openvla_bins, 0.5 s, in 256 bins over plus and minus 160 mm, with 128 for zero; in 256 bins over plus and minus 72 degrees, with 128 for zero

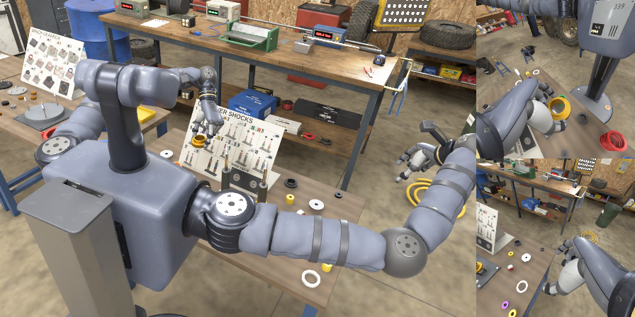R 460 32 945, -47 60 66, 39 -53 76, 48, tips 15 3 124, 15 89 125, 6 44 74, -10 40 66, -22 39 59. L -130 -65 1141, -40 87 29, -64 -49 59, 34, tips 15 -13 124, 15 -80 125, 6 -45 63, -10 -42 56, -22 -42 50. Base. Camera 1687, 5 -80 -60

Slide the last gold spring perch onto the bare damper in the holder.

128 128 128 128 128 128 128 128 128 128 128 128 128 128 128 128 128 128 128 128 128 128 197 124 108 128 125 125 50 128 128 128 128 128 128 128 128 128 128 128 128 128 128 128 128 128 128
